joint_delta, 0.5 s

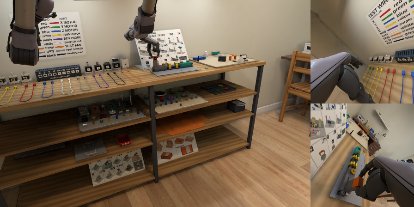R joints 38 2 45 -35 -102 98, 525 -399 967, -21 1 -98, -26 -96 5, 13, tips 15 27 124, 22 65 126, 5 45 62, -12 43 56, -28 40 51. L joints 10 16 130 155 106 -143, 472 334 1141, 12 23 -97, -62 -74 -25, 96, tips 15 12 123, 26 -105 124, 5 -106 125, -16 -106 122, -40 -102 103. Torso joints 701. Base. Camera -826 180 1236, 85 -35 -39, -40 -91 -5

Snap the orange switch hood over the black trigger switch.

R472512599499469433513t501490500i501511500m500498507r500498506l500499504 L499500501500500500500 B500500500
